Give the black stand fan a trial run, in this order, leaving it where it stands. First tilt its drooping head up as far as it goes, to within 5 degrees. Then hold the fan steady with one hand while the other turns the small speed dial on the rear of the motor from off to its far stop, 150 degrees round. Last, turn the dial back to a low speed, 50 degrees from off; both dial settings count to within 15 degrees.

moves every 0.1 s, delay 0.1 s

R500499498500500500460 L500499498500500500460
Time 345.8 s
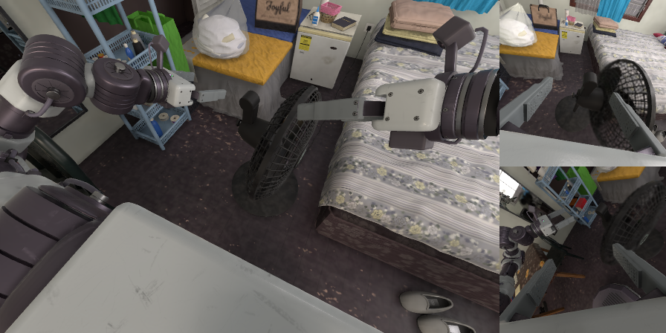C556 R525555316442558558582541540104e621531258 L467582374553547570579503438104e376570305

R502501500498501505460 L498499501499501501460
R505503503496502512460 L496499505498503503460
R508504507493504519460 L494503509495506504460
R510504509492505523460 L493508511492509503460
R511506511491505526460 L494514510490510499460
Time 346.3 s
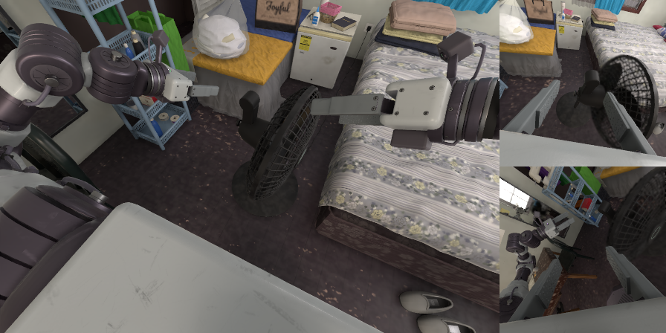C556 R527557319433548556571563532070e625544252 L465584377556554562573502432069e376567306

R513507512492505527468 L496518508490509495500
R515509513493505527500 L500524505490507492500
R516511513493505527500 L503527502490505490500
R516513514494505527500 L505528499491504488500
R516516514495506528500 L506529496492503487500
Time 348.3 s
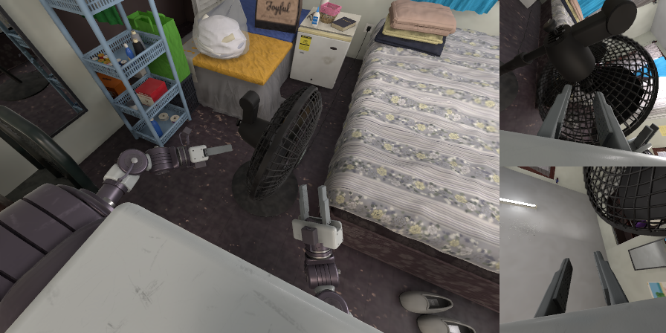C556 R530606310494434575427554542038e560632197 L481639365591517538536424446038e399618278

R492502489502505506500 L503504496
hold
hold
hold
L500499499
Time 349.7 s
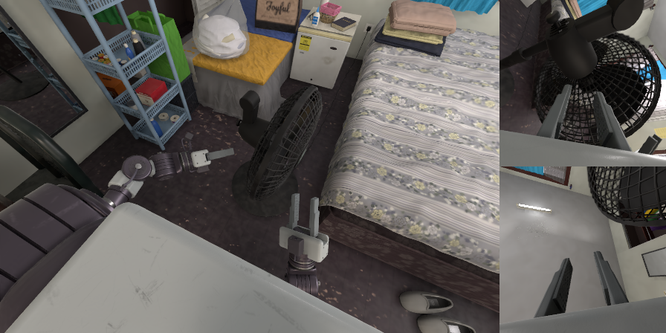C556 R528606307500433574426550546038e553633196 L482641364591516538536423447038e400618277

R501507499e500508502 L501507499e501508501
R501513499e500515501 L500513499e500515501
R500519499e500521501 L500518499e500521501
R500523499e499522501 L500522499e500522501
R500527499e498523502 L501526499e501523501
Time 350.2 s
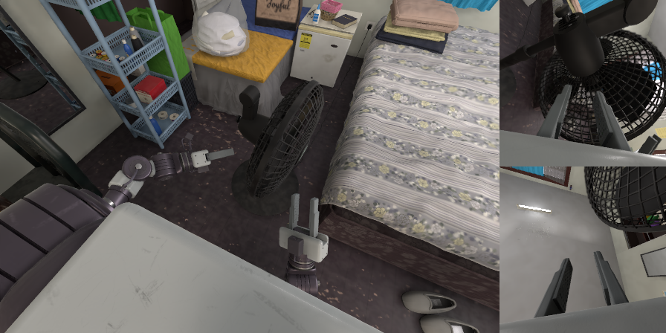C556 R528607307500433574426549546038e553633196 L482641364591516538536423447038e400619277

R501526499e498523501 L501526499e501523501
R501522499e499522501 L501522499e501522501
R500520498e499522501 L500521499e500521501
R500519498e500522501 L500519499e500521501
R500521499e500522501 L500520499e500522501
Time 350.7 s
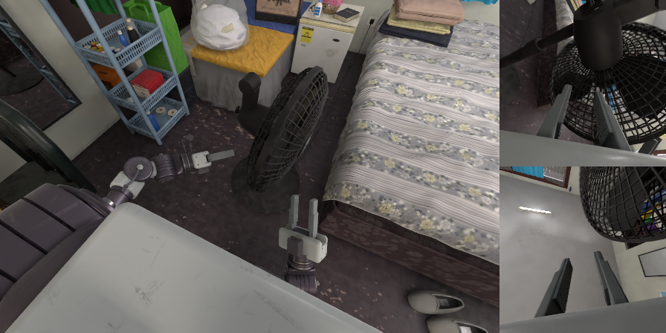C556 R528608307500433574426549546038e553633196 L482642364591516538536423447038e400619278

R501522499e499522501 L500521499e500522500
R501521499e499522501 L500521499e500522501
R500520499e500522501 L500521499e500522501
R500521499e500522501 L501521499e500522501
R501521499e499522501 L501521499e500522501
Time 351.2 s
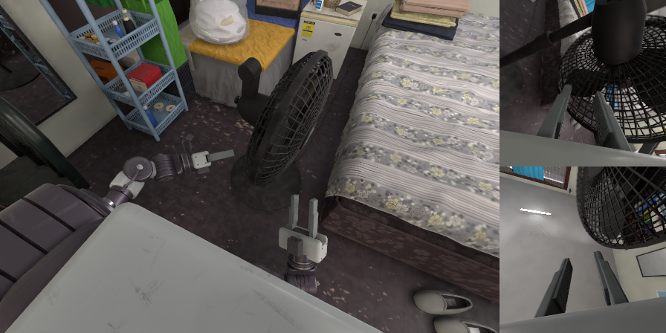C556 R528608307500433574426549546038e553633196 L482643364591516538536423447038e400619277

R501521499e499522501 L500520499e500522501
R500520499e499522501 L500519499e500522501
R500521499e500522501 L500520499e500522501
R500521499e500522501 L500521499e500522501
R500520499e500522501 L500520499e500521501
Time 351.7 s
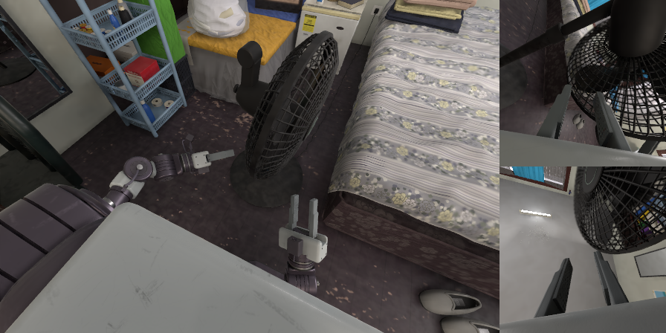C556 R528608307500433574426549546038e553633196 L482642364591516538536423447038e400619277

R501521499e499522501 L501520499e500521501
R501520499e500522500 L501519499e500521501
R500515499e501522500 L500515500e499521501
R500509499e502516500 L500509500e499516500
L500503499
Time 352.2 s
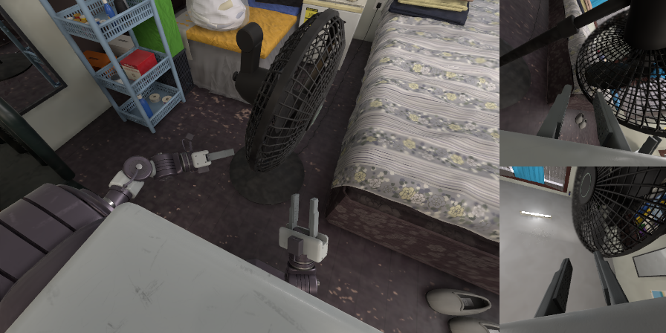C556 R528606307500433574426549546038e553633196 L482641364591516538536423447038e400618277

hold
hold
hold
hold
hold
L508504507500501500500
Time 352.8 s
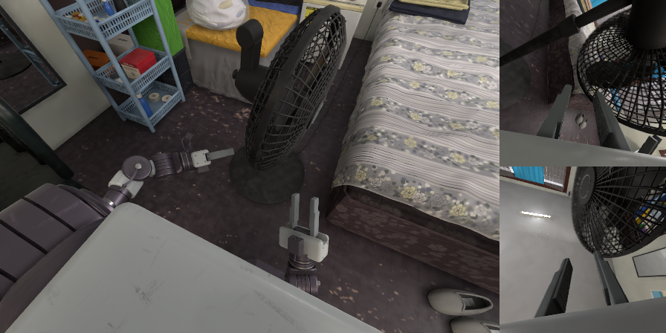C556 R528606307500433574426550546038e554633196 L482641364591516538536423447038e400618277

L516509514
L525513520
L528513520
L526510518
L521508514
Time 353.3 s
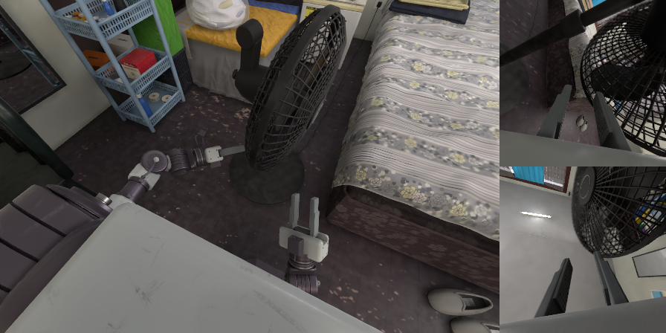C556 R528606307500433574426550546038e553633196 L493646373591515537535423447038e409621288

L517505509
L514503506
L512502505
L511502505
L507501503500500500500
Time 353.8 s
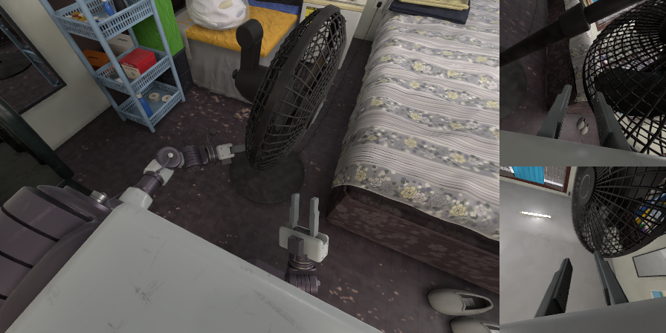C556 R528606307500433574426550546038e553633196 L501649377591516537535423447038e415622293

hold
hold
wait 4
L500498499
hold
hold
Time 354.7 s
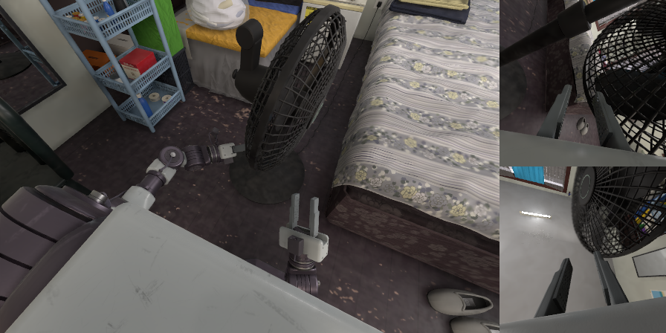C556 R528606307500433574426550546038e553633196 L501649377591516537535423447038e415622294

hold
R500499500 L508500502
R500498500501500501500 L516500503
R500498501 L523498502
R501497502 L524495498499500498500
R500497503 L525492492497500496500e519509496
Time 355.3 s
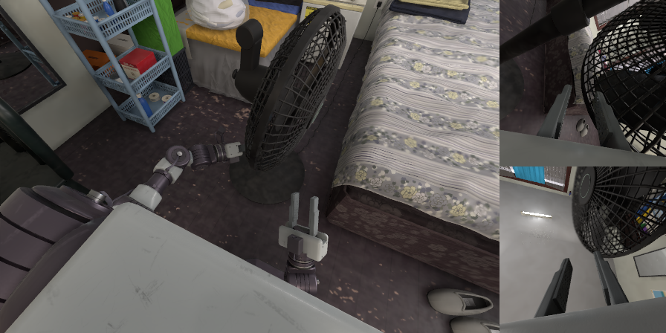C556 R527606308501432573426549546038e553633197 L509648378592515537534422447037e420624295

R500496503 L525491487496500494500
R500496502 L531488482496501492500
R502495502 L532486482496501491500
R502496503 L532485482496501491500
R501495504 L531484483496501491500
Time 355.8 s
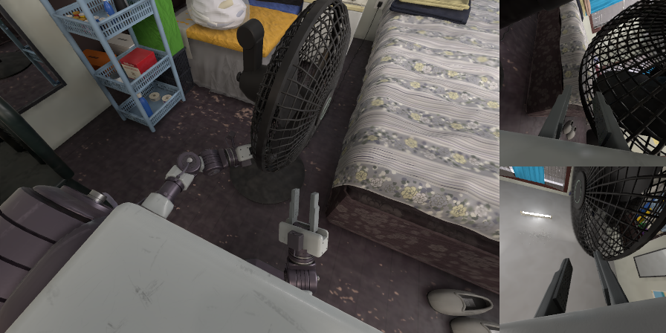C556 R528604310501432573426549546038e553634198 L520645372593507537524415454036e428628290

R500495504 L530484483495501492500
R499495504 L528483484495501492500
R499496504 L528482484496501492500
R500495504 L528479484496500491500
R501495503 L527477485496500491500
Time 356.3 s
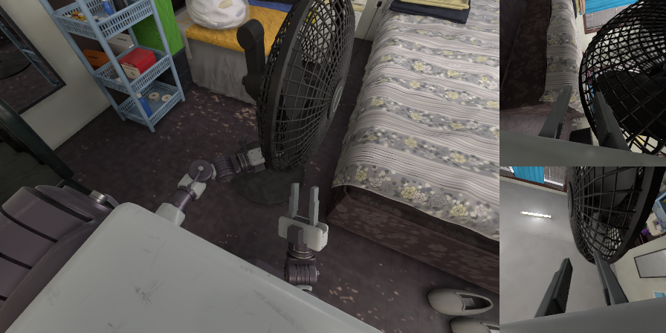C556 R527602312501432573426549546038e553634200 L531639364593498537513408462036e436632283

R501495503 L526476485496501491500
R500496503 L524473485497501490500
R499496502 L523470485497501489500e524504489
R499496501 L522469485497501489500
R500496501 L521468486497501489500
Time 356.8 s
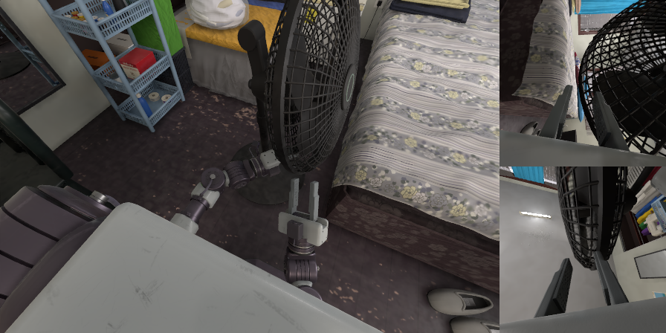C556 R527600314501432573426549546038e552634202 L541632358592490538502404471035e445634277

R500497501 L520467486496501489500
R500497500 L519466487497501489500
R500498499 L516468488498501489500
L513470490498500490500
L508477493499500492500
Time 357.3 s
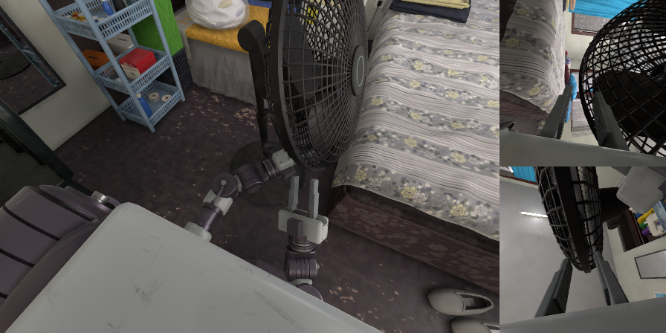C556 R527599315501432573426549546038e552634202 L550622353590482539490403479035e453635271

hold
hold
hold
R503494504 L500487498
R505489508501499501500
R506487510
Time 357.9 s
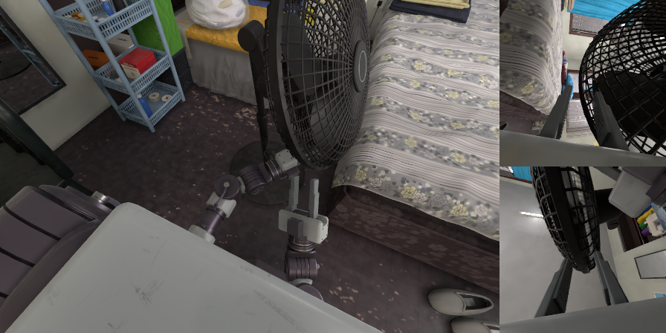C556 R528598316501432573425548546038e553634204 L550621353590481539489403479035e454635271

R504489509
R502490508500499500500
R500491507
R500494504
hold
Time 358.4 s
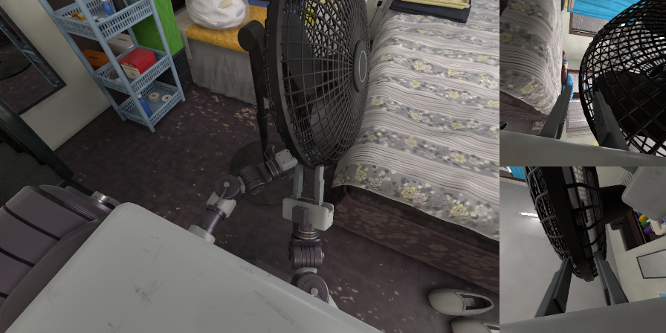C556 R529593321501432573424547545038e554635208 L550621353590481539488403479035e454635271

hold
R500499499500500500462
hold
hold
hold
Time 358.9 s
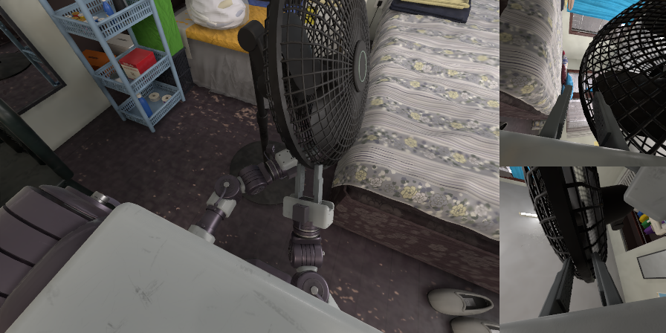C556 R530593321501432573424547545024e554635208 L550621353590481539488403479035e454635271

hold
hold
hold
hold
L492492497
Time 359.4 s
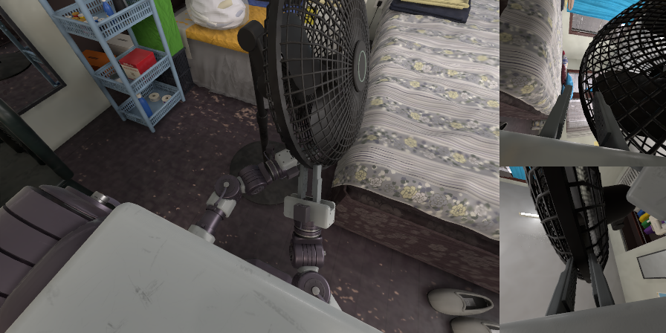C556 R530593321501432573424547545020e554635208 L550621353590481539488403479035e454635271

L478500496
L462505499499500497500
L448509508494500498500
R497499499 L443500515492500497500e468499500
L442492520491499497500
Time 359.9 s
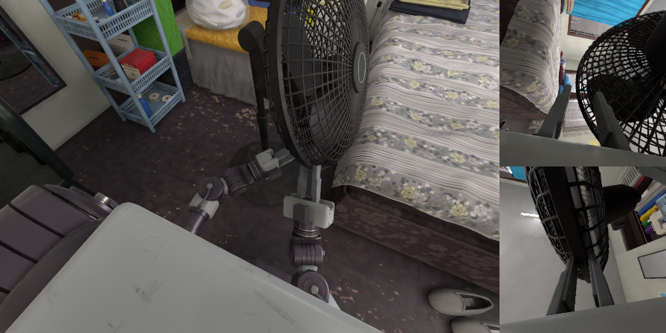C556 R530593322501431573424547545020e554635209 L531622356589479541484402485038e441635270

L445486523490499496500
L446482525488499496500
L448478527487498495500
L452474530485497495500e481493516
L462467533483497494500
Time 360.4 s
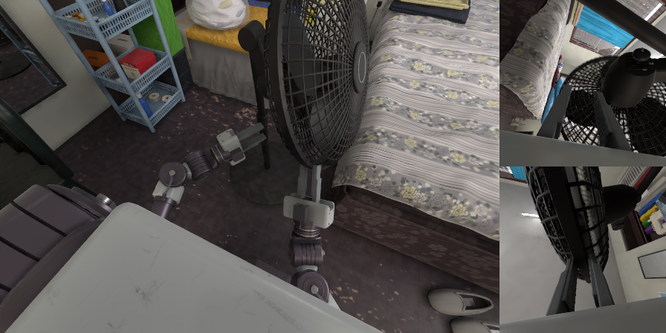C556 R530593322501431573424547545020e554635209 L504613369586483548477403506038e427632275

L473460535481497492500
L487457533481496492500
L501459527483496492500
L507470518488497494500
L505485508
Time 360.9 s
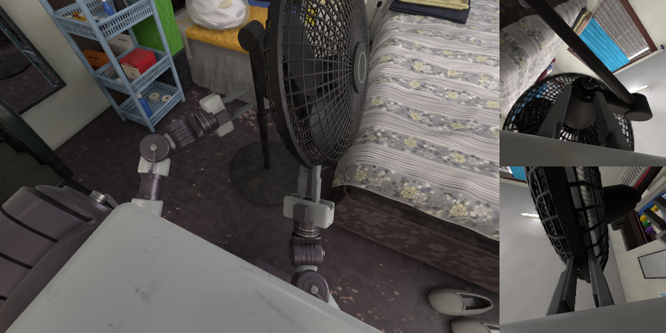C556 R530593322501431573424547545020e554635209 L498595384582487556465412531038e427629287

hold
L500499499500500500500
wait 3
L505498502500500501500
L511497506499500502500
L514497509499500502500
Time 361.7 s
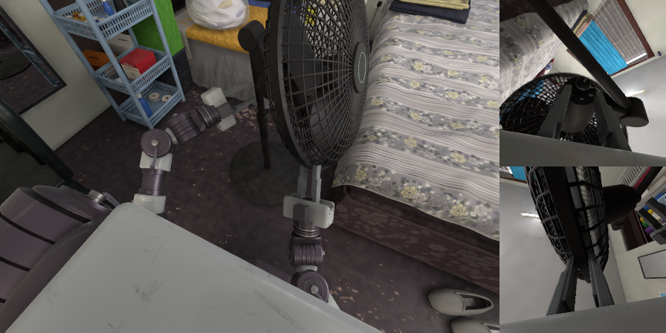C556 R530593322501431573424547545020e554635209 L500593386581489557464413534038e430628292

L514497509499500502500
L511498507
L509497505
L507498504
L506498504
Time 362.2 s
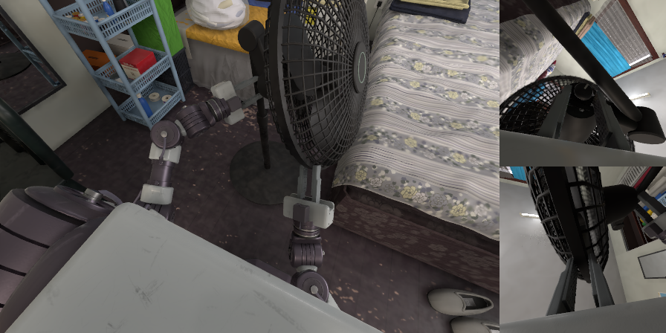C556 R530593322501431573424546545020e554635209 L506593390582491557466413535038e433627297

L504499502
hold
hold
hold
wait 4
L500498499500499500462
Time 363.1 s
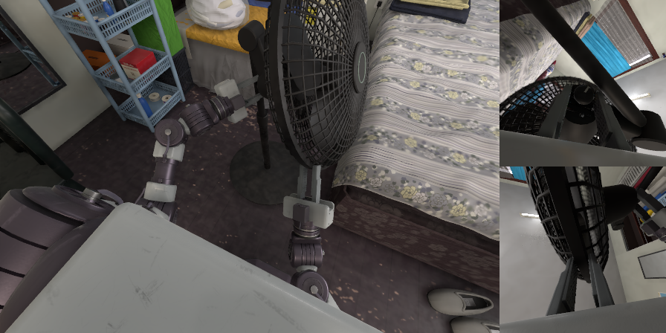C556 R530593322501431573424546545020e554635209 L507593391582491557466413535038e434626297

hold
hold
hold
hold
hold
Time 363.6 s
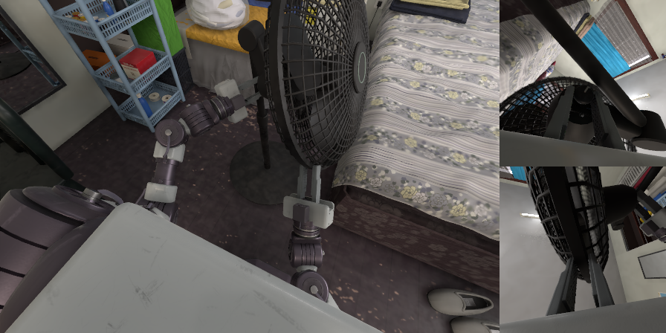C556 R530593322501431573424546545020e554635209 L508592391581492558466413535029e434627297

hold
hold
L499498499504498498500e510505493
L499496500511494493500
L498495500519489489500
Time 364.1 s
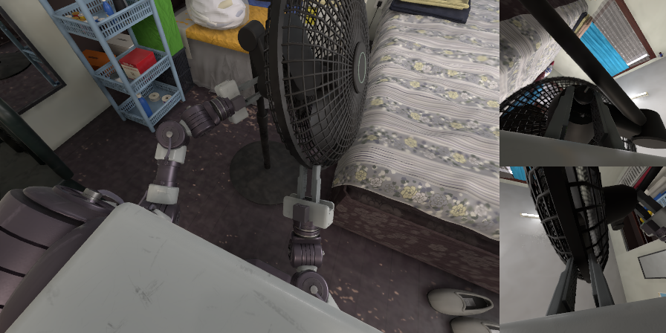C556 R530593322501432573424546545020e554635209 L507592391578485560462412528029e438629294

L497494500523485487500
L497494500525484485500
L497494499525484485500
L497495499525484485500
L497495498525484485500
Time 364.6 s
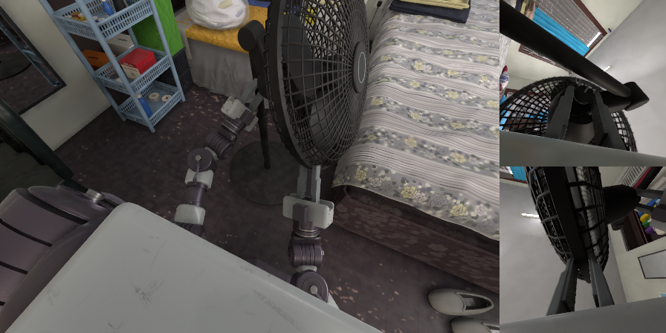C556 R530594322501432573424546545020e553635209 L506590391551440561440424476029e456632284

L497495498525484485500
L497495498525485485500
L497496497523486486500
L498497497520487488500
L498498498515491491500
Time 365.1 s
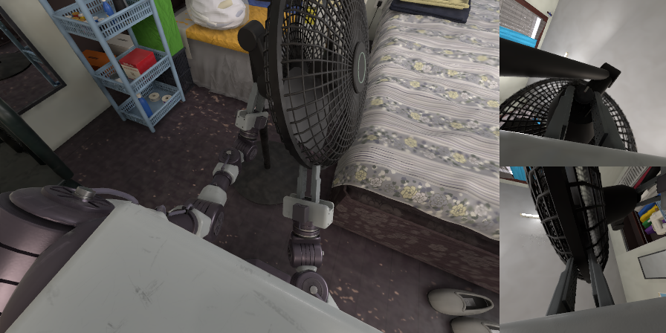C556 R530594322501432573424546545020e553635208 L504588390517409537438461432029e465624301

hold
hold
hold
L500499499
L500499499500500500510
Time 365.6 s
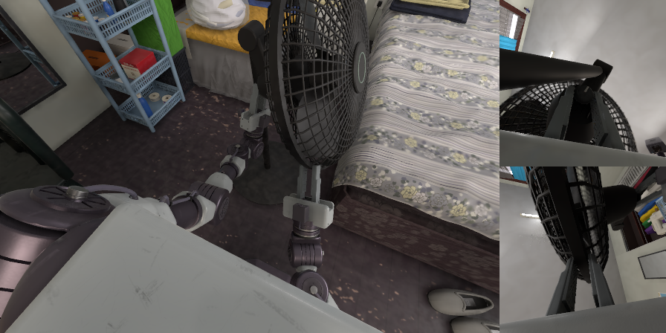C556 R530594322501432573424546545020e553635209 L504588390513406532439467428029e467622306

L500499499500500500509
hold
hold
L499498499500501500500
L500498500495504503500
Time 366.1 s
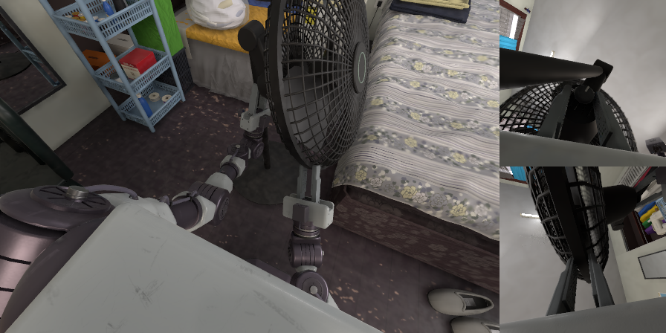C556 R530594322501432573424546545020e553635208 L504588390513406532439467428038e467622306

L500499501489507507500
L501501501484511511500
L502501501480513512500
L502502501478514513500
L502502501477514513500e488511471
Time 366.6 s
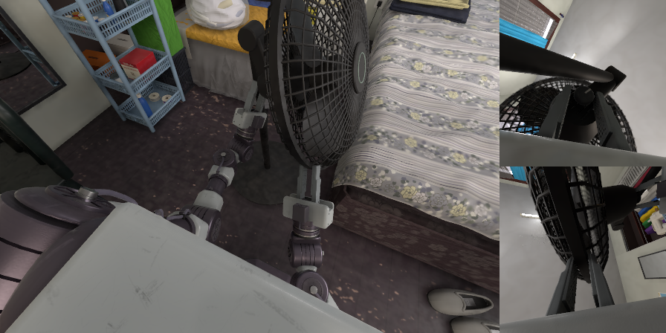C556 R530594322501432573424546545020e553635209 L505589391536423552436439454038e461630290

L502503501477514513500
L503503500478514513500
L502503500478514513500
L501503499478513513500
L502503499478513513500
